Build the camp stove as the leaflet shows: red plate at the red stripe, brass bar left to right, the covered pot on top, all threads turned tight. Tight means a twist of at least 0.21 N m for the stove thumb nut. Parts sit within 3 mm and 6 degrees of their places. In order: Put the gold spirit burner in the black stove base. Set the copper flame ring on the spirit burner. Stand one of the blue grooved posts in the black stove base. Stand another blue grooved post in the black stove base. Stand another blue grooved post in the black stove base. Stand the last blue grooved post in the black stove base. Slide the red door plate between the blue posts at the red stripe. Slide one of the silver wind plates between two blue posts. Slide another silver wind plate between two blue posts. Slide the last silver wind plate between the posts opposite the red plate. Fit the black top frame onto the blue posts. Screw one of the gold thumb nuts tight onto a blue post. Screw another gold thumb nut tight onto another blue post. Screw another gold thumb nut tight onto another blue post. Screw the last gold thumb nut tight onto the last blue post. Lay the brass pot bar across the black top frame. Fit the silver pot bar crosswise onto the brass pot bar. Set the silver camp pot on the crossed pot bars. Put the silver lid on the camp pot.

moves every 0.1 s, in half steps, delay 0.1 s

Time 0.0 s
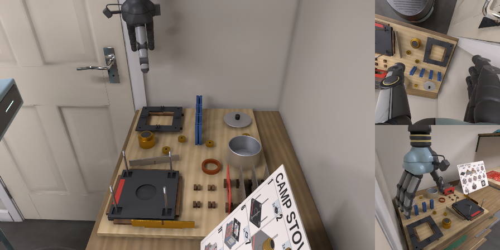C536 R464588470499600500484500599152t500408676i530590678m500590678r470590678e414447393

hold
B495500496
B482500487
B467501476
R495496496 B458501469
B462501472
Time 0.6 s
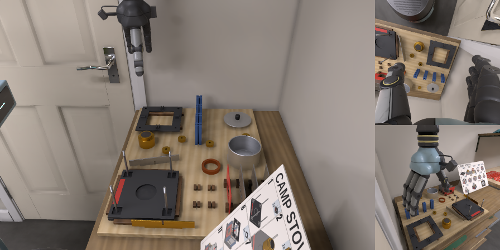C536 R460588463499600500489500599152t500408676i530590678m500590678r470590678e409448390

B475500483
hold
R504502502
hold
hold
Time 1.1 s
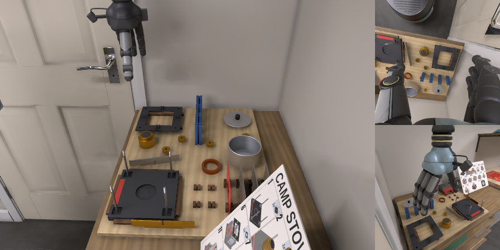C536 R456588457499600500493500600152t500408676i530590678m500590678r470590678e400447385

hold
Ri500502499r500502499
Ri500511495r500511495
Ri500517491r500517491
Ri500523487r500523487
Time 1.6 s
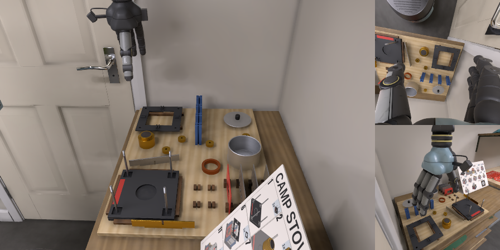C536 R456588457499600500493500600152t500408676i530597675m500590678r470597675e400447385

Ri500521487r500521487
Ri500518487r500518487
hold
hold
hold
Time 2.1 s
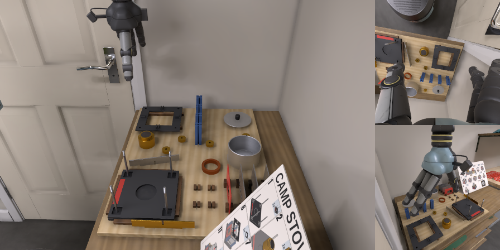C536 R456588457499600500493500600152t500407676i530624658m500590678r470624658e400447385

R503522490500486500500t500504500m500497500
R508548481500468500500t500507500m500493500
R513574470500452500500t500509500m500491500
R516586465500442500500t500510500m500490500
R514594462500438500500t500510499m500490499
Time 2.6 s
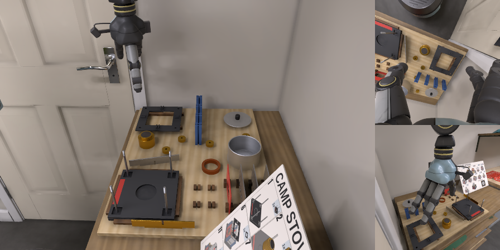C536 R458599453499600500469500595142t500416676i530625657m500581679r470625657e405450385

R515596461502436499500t500508499m500490499
R514596462502436499500t500507500m500490500
R512594463500436500500t500506500m500490500
R515592463499438498500t500507500m500489500
R515588463502442499500t500508500m500489500
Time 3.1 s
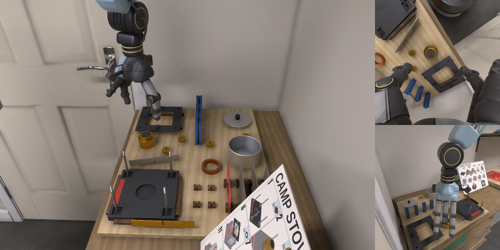C536 R461621444499600500425500567117t500426676i530625657m500567678r470625657e423461383

R510570470502454499500t500508499m500489500
R507550480502468499500t500508499m500489500
R503526490499482498500t500508500m500489500
R502508496t500509500m500495500
Rt500509500m500496500
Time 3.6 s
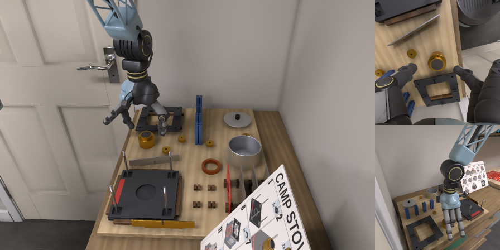C536 R463637438500600500406500535089t500437676i530625657m500550678r470625657e434471382

Rt500510500
Rt500509500
Rt500501500m500494500
Rt500509499i500497503m500480497r500497503
Rt500502500i500500499m500501500r500500499
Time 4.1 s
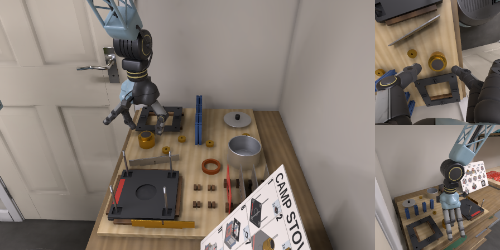C536 R464637438500600500406500535073t500449676i530625657m500545678r470625657e434471382

Rt500503500i500500499r500500499
Ri500502498r500502498
R500502500m500504500
R500514500m500501500
R500530500
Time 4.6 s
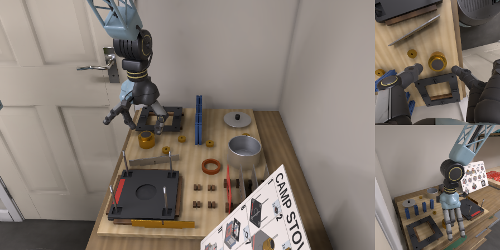C536 R464637438500600500406500535070t500452676i530625656m500545678r470625656e434471382

R500538500
R500538500
R500530500
R500524500
R500512500
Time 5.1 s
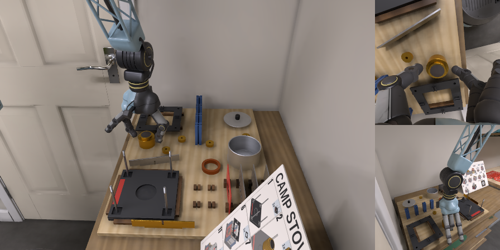C536 R464645438500600500406500535070t500452676i530625657m500545678r470625657e438476386

hold
hold
Rt500502500m500498500
Rt500505500m500495500
Rt500508500m500492500
Rt500511500m500490500
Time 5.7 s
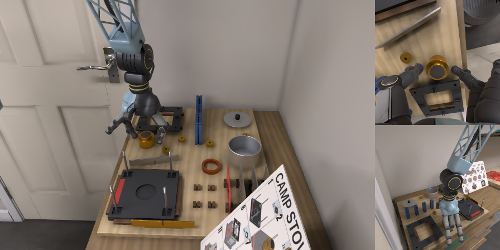C536 R464647438500600500406500535066t500454676i530625657m500544678r470625657e438477387

Rt500507500m500494500
Rt500504499i500498502m500493499r500498502
Rt500509498i500493506m500485496r500493506
Rt500514496i500493506m500477493r500493506
Rt500515496i500492506m500477493r500492506
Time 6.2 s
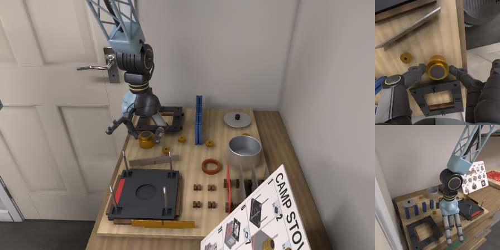C536 R464647438500600500406500535051t500461676i530623659m500536678r470623659e438477387

Rt500516497i500492506m500477494r500492506
Ri500492506r500492506
Ri500492505r500492505
Rt500515496i500492505m500476493r500492505
R500494500i500492505r500492505
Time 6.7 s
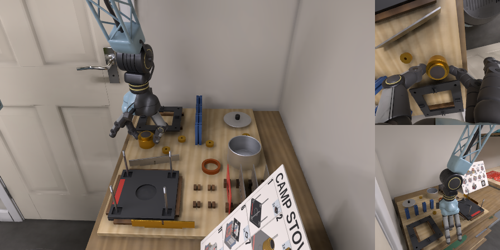C536 R464647438500600500406500535049t500463676i530610668m500535678r470610668e438477387

R500470500i500492505r500492505
R499442496i500492504r500492504
R503418480
R505410464501496502500
R509426433501490502500i500497501r500497501
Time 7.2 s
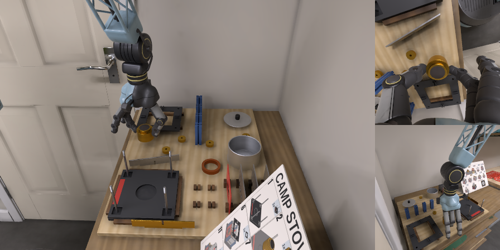C536 R464637437500600500406500535049t500463675i530598675m500535678r470598675e434471381

R510450404501488502500
R512468390498486501500
R514470389498486501500
R512470390498486501500
R512470388500486500500
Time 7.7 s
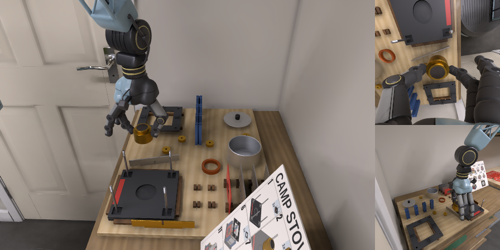C536 R466623414500600500403500525049t500463675i530595676m500535678r470595676e426461360

R512472388500486500500
R513478392498486501500
R510510404498488501500
R509548423498490501500
R506584455
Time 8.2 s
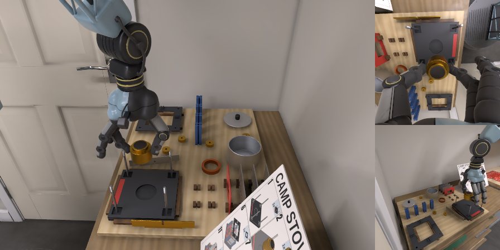C536 R469619387500600500401500513049t500463675i530595676m500535678r470595676e418457340

R502600483
R500588500
R500564503
R500532503
hold
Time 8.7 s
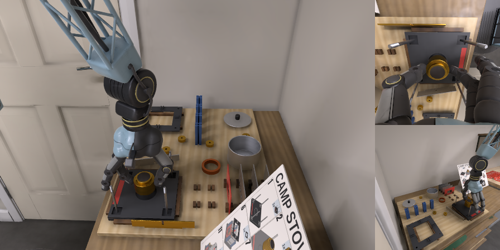C536 R470638381499600500401499510049t500463675i530595676m500535678r470595676e433468342

R500500500
hold
hold
hold
hold
hold
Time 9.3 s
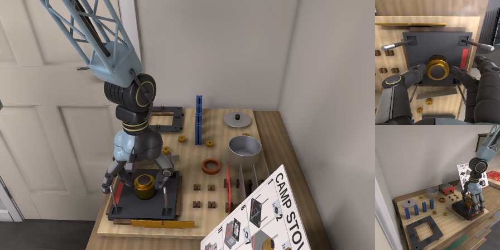C536 R470641381499600499401499510049t500463675i530595676m500535678r470595676e433469343

hold
R500500503
R500500503502500499500
R500502503
R500506500
R500510500
R500510500
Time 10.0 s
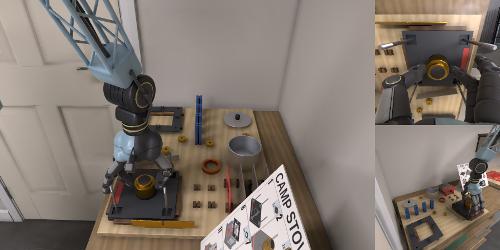C536 R470642381500600500401500510049t500463675i530595676m500535678r470595676e434469344

R500510500
R500508500
R500508500
hold
hold
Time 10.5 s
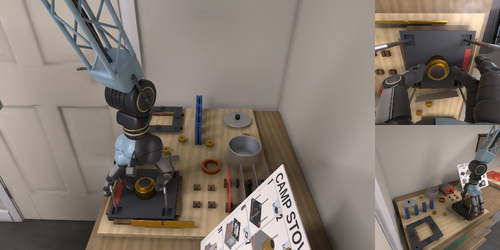C536 R470645381500600500401500510049t500463675i530595676m500535677r470595676e436471345

R500500500
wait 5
Rt500508498m500486497
Rt500501500m500499500
Rt500499500m500501500
hold
Rt500499500m500501500
Rt500499500
Rt500496500m500504500
Rt500491500i500514493m500508500r500514493
Rt500492500i500520489m500507500r500520489
Rt500495500i500519488m500504500r500519488
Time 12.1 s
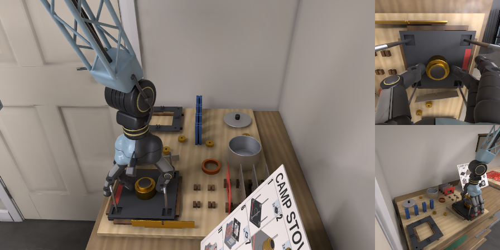C536 R470645381500600500401500510060t500458676i530598675m500541678r470598675e436471345

Ri500515489r500515489
Ri500511491r500511491
hold
Ri500504497r500504497
hold
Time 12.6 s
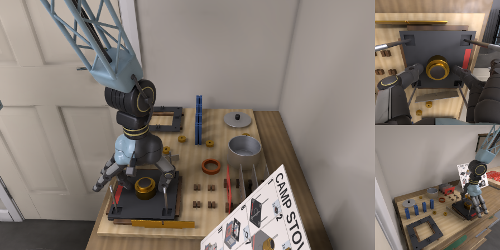C536 R470645381500600500401500510068t500453675i530622659m500545678r470622659e436471345

hold
R500494500
R500482500
R500466500
R499450498
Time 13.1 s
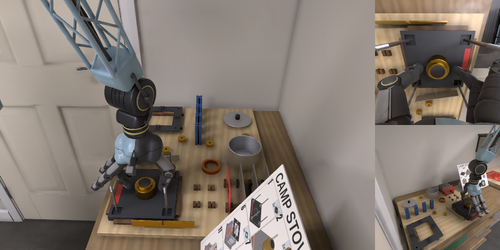C536 R470643382500600500401500510068t500453675i530624657m500545678r470624657e435470344

R499450498
R500470500
hold
hold
hold
